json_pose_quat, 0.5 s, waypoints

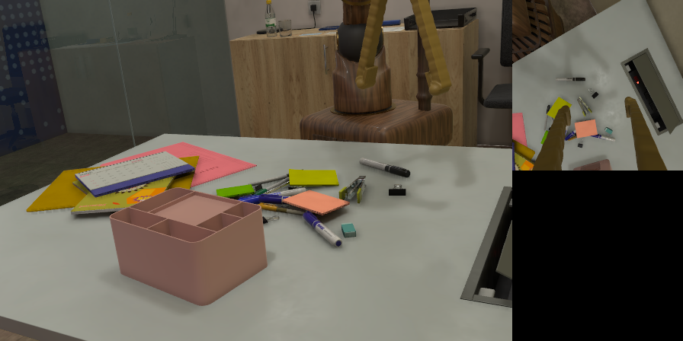R 582 574 215, 0 0 -100, 0 100 0, 140. Camera 1446 1223 425, -59 -75 -31, -76 64 -10
{"arm": {"position": [0.582, 0.574, 0.215], "rotation": [0.000, 0.000, -1.000, 0.000], "gripper": 0.140}}

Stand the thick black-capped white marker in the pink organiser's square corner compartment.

{"arm": {"position": [0.572, 0.565, 0.214], "rotation": [-0.004, -0.045, -0.999, -0.001], "gripper": 0.100}}
